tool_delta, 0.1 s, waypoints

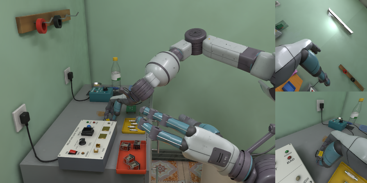R -148 581 1068, -46 86 -21, -44 -1 90, 24, tips 21 27 153, 22 89 155, 9 55 93. L 66 267 497, -60 -10 79, 71 39 59, 119, tips 21 13 152, 30 -130 154, 6 -130 154. Camera 1405, 0 37 93, 100 1 0

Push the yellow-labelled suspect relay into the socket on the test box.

R494500499500521501499t500499500i500500500m500500499 L500500500500500500500
